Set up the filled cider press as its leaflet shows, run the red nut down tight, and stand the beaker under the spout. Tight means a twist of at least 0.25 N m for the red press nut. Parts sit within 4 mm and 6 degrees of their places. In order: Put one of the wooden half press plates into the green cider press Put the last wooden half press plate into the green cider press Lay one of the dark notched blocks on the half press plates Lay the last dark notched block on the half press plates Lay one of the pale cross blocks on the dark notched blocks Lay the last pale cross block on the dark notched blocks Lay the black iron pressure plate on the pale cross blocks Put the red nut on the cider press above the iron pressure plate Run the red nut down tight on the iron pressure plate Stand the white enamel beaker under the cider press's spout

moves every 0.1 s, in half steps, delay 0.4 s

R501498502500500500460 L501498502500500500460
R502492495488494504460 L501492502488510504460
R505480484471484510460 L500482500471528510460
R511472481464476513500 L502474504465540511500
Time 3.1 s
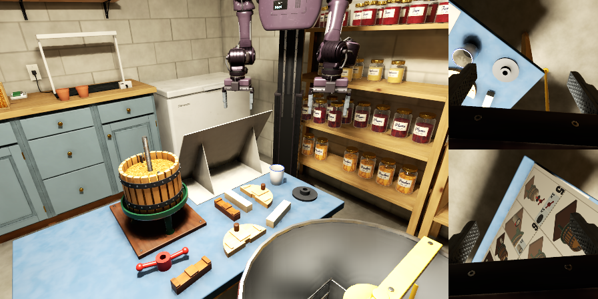C525 R512584542500600500594500465110e530536630 L591578486500600500594500465110e618532566

R513470478466470512460 L503472505463546507460
R513472473468466512460 L504474503464552504460
R514472470470466511470 L504476503467556501471
R518472469471464510500 L503476505470560497500
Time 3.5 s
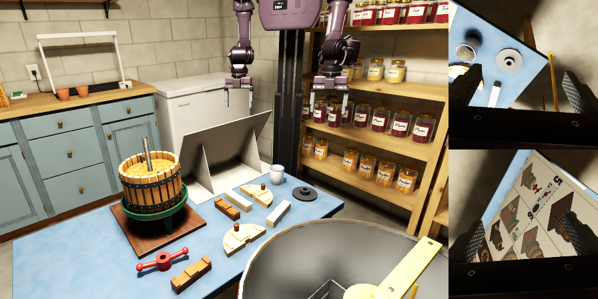C525 R513580538495598483597501475082e527536637 L591575485493598483585497448083e624534573

R520472468472460507500 L502476508470562493500
R521472470475458508500 L504476512470566490500
R523472470477458507500 L505478515471568487500
R524476472481456507500 L504480516474568484500
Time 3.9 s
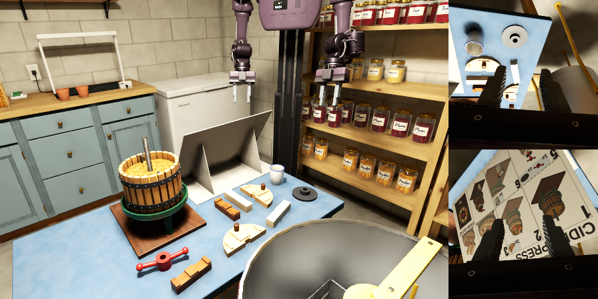C525 R516575533494592462600506498040e524535643 L591570486483592465561482423040e638535576

R526478471483454506500 L504482516475570481500
R524480468487454506500 L504484516479572479500
R525482470491456509500 L505488520479572477500
R524484472493456513500 L507488519480572474500
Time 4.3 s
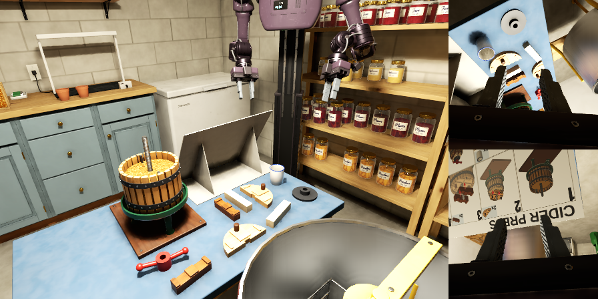C525 R522568525506583444593515532040e528535642 L592565489469585458507457410040e664528574

R523486475496454515500 L508490521483574470500e522472460
R523488475501454520500 L506492521484574468500e517466449
R521490476504456522500 L506494521486574467500e530442431
R517494480508462521500 L509496518489566470500e530432427
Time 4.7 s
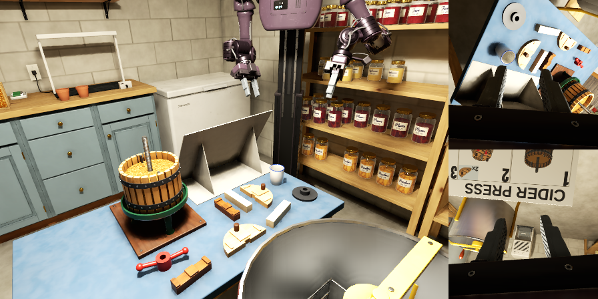C525 R527565518519579442578524558040e531536634 L593562492462585462458448426040e673523570

R514496484509470518500 L510498515493552477500e518444442
R514492484506474517500e420480439 L507498514495542480500e507456452
R514492488506474517500e338456440 L508498516497542481500e498462456
R506500495512472519500e328424425 L504498516498546479500e492462453
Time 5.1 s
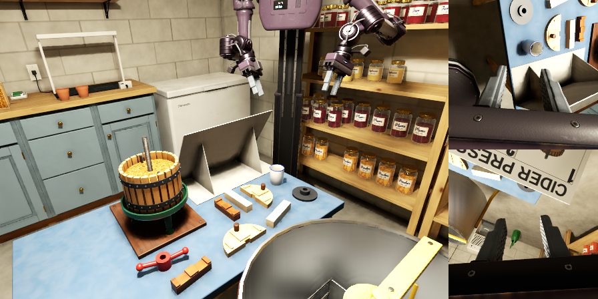C525 R532563512525583451550533580040e527536618 L595561496465590473415458470040e679513558

R504504494517470521500e368400405 L504498516496552475500e487460451
R508502489518468522500e412388396 L510498515496556475500e482460451
R512498487519464524500e449382394 L513500516501558475500e478460451
R512498487521464523500e484382396 L515500517501560475500e473460451
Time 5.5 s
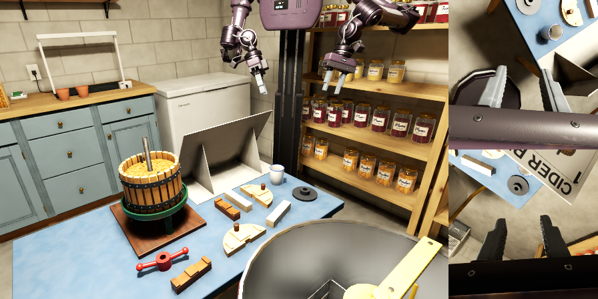C525 R536562508522590463523533592040e500525600 L597561500473595482404474508040e682499544

R512496487520464521500e513392406 L513498518502562477500e471462456
R508494489519464520500e535404418 L510498520505560479500e471462459
R508494489517466516500e549422433 L506498517507554483500e471460463
R508494489515468513500e554438446 L505498515506550486500e473462469
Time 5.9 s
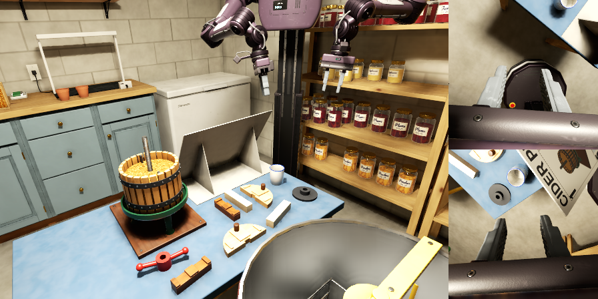C525 R538562505513597479496522597040e488507583 L599561502484598489411491546040e679492537

R508496489513472507500e549452460 L504500513504546489500e479466477
R507496492508478503500e540468473 L505500511504536494500e485474483
R504496498 L502498508503518496500e490484489
R502498504500498500500 Le493496495
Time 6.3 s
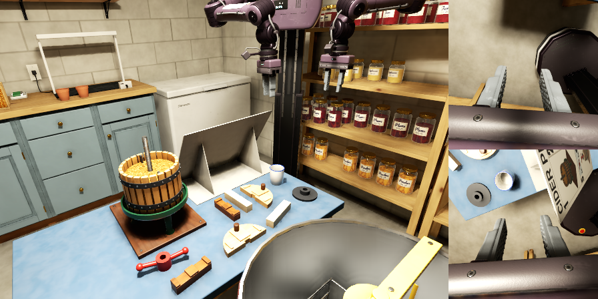C525 R540562501502600496465504594040e496483562 L602561505497600498444500583040e673481527

L497496504500500500500
hold
hold
R499498503
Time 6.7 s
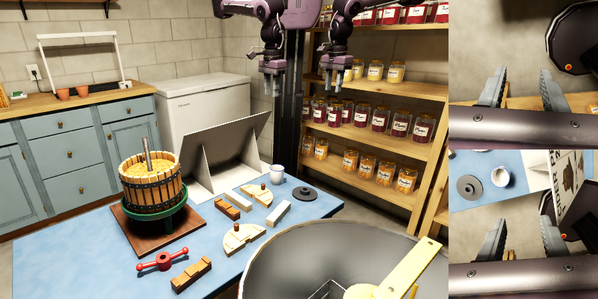C525 R541561499500600500456500590040e501478559 L602562507500600500458500591040e671477524

R498498505 L497498504
L498498505
R498498505
hold
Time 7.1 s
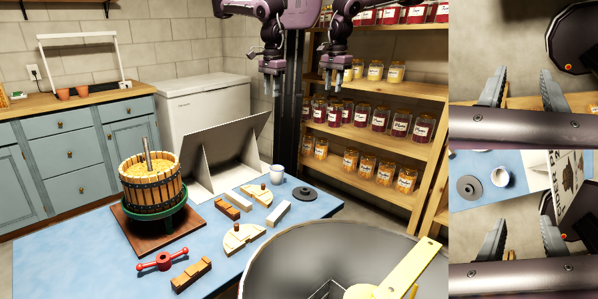C525 R541561499500600500456500590040e501478559 L602561507500600500458500591040e671477525

hold
hold
B500495503
B500487507
B501479511
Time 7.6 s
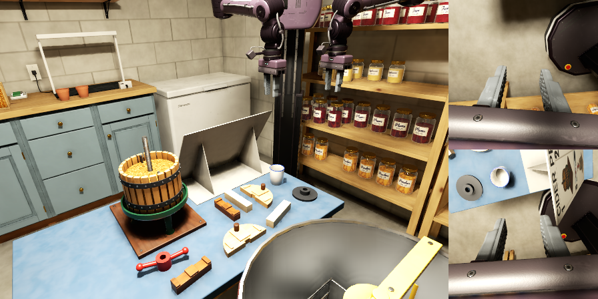C525 R541561500500600500456500590040e501479559 L602561507500600500458500591040e671477525

B502472515
B502465519
B502458522
L499498503 B502453525
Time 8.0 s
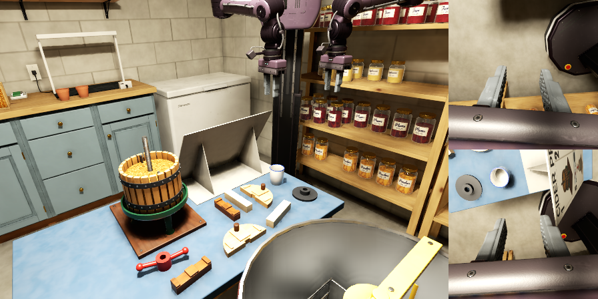C525 R541561500500600500455500589040e499479559 L602562508500600500457500590040e670477526

B503448528
B503443531
B504439533
B504436534
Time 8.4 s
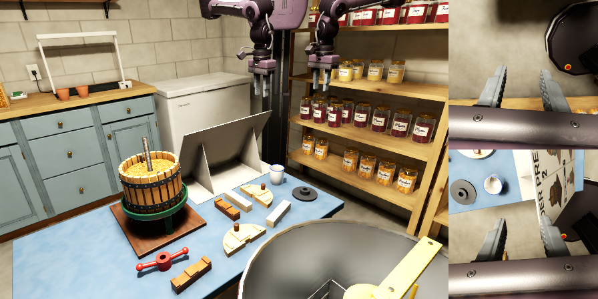C525 R530561503500600500448500586040e484479559 L590561515500600500450500587040e657477539

B504434535
B504433536
B505433536
B505433536
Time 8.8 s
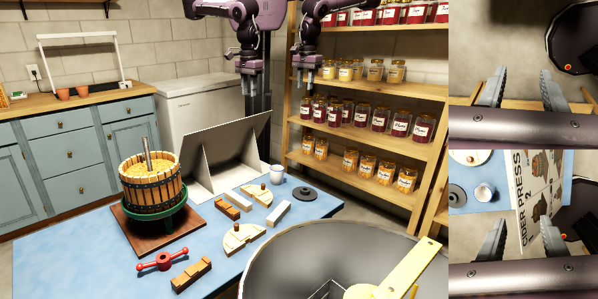C525 R519561505500600500441500581040e470479557 L577561523500600500443500582040e644477550

B504434536
B504437534
B504441532
B503445530
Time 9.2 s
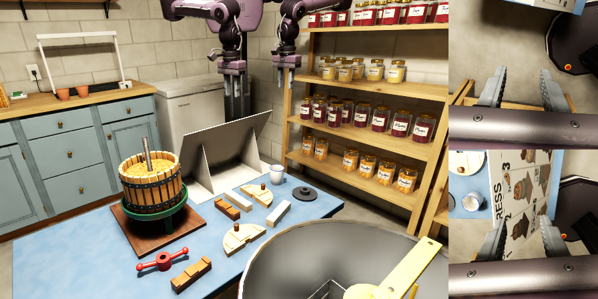C525 R501561506500600500431500573040e445479551 L557561531500600500433500574040e618477568

B502450527
B502455524
B502462521
B502468517
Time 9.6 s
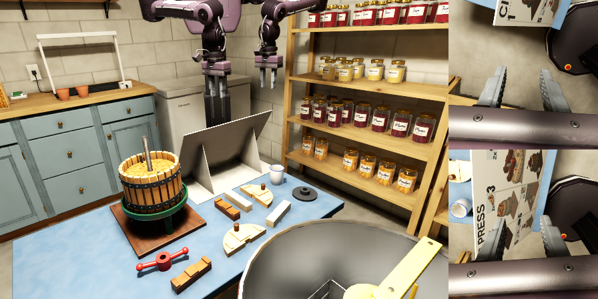C525 R489561506500600500425500566040e431479546 L542561536500600500426500568040e602477577

B501475513
B501482510
B501490506
hold
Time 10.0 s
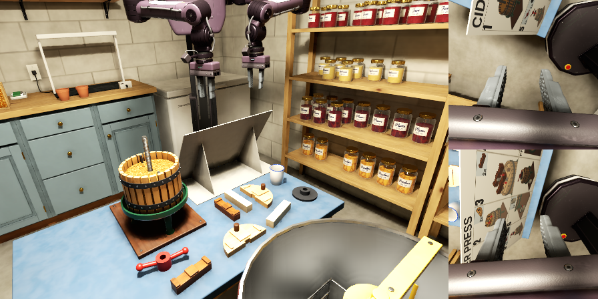C525 R478561504501600500420500560040e416479539 L529561538500600500421500562040e583477585

B503498502
B508494506
B514490510
B518487513
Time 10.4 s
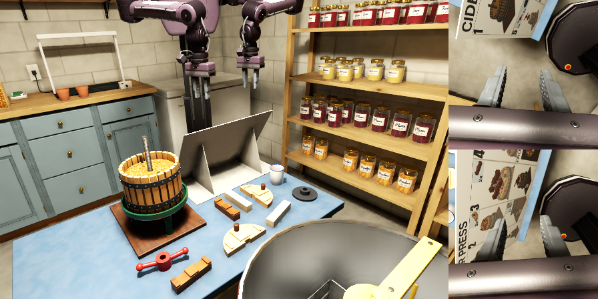C525 R476561504501600500419500559040e413479537 L526561539500600500420500560040e579477587

R489502496500500500500 B523483515
B527480519
B531478522
B535476525
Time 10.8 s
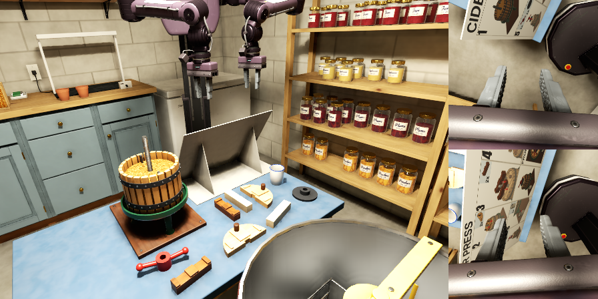C525 R477561500500600500418500557040e412479533 L527561536500600500419500558040e578477585

B538474527
R498498501 B540472529
B543470530
B545469531
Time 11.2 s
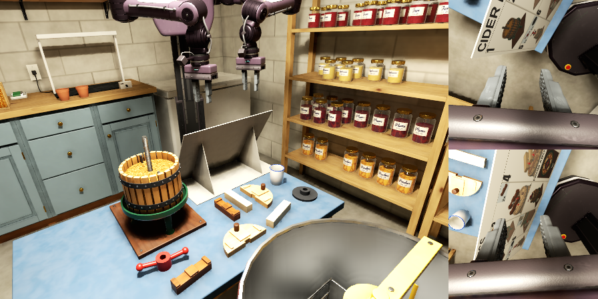C525 R477561487500600500414500551040e411479518 L525561526500600500415500553040e574477579

B546468532
B548467534
B548467534
B547468533
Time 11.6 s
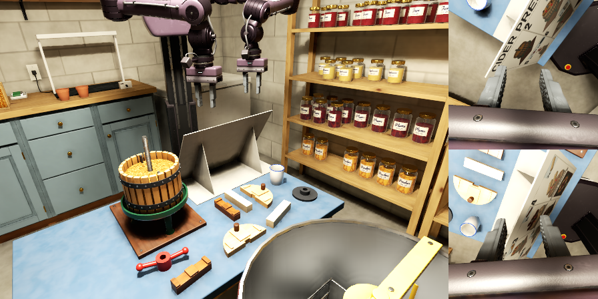C525 R482561467500600500409500542040e413478488 L525561511500600500410500544040e567477567

B547468533
B546468532
B544470531
B541472529
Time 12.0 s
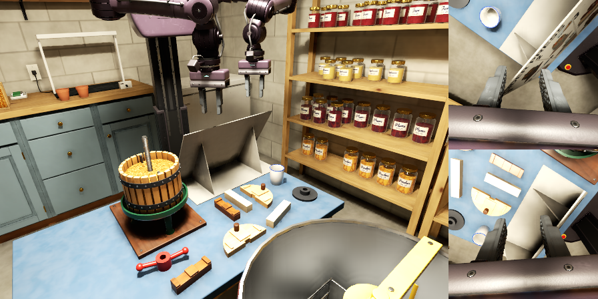C525 R488561447500600500405500532040e417478460 L526561495500600500406500535040e562477556

B538473527
B535475525
B532477523
B528480520
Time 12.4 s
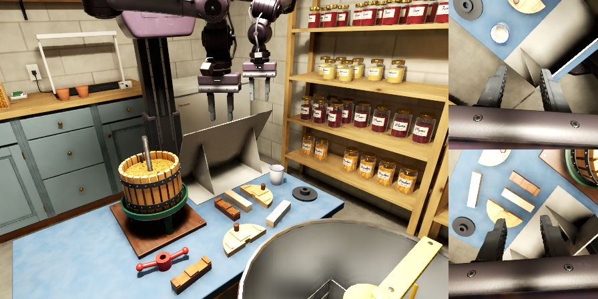C525 R494561431500600500403500524040e422478441 L528561482500600500404500526040e559477547

B524483517
B520486514
B515489511
B510493508
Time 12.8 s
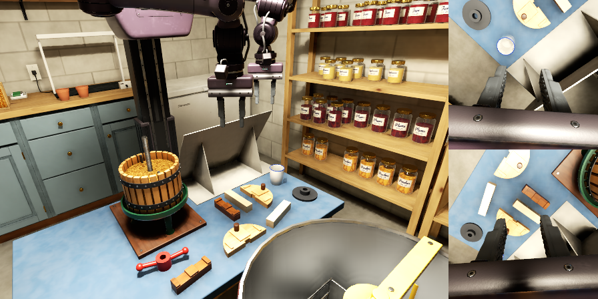C525 R502561416500600500401500516040e430478418 L531561470500600500402500518040e557477537

B505496504
hold
hold
hold
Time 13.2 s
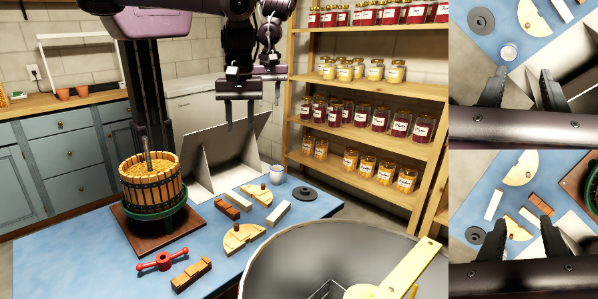C525 R505562410500600500401500513040e433478410 L533561465500600500401500515040e556477533

hold
hold
hold
hold
